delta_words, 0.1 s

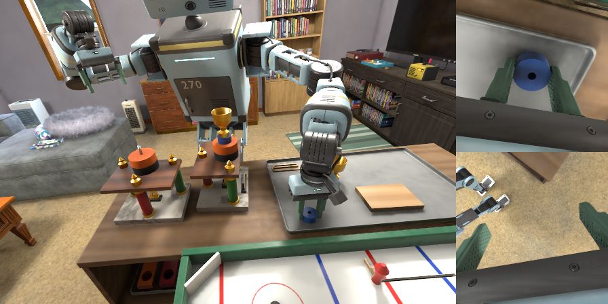R -455 161 804, 19 97 -17, -66 0 -75, 110. L 177 471 418, 0 100 0, -100 0 -2, 40. Base. Camera 1301, -5 52 85, 100 10 0

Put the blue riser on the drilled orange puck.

R right 0 L left 16 up 34 away 1 cw 2 close 2 B500500500
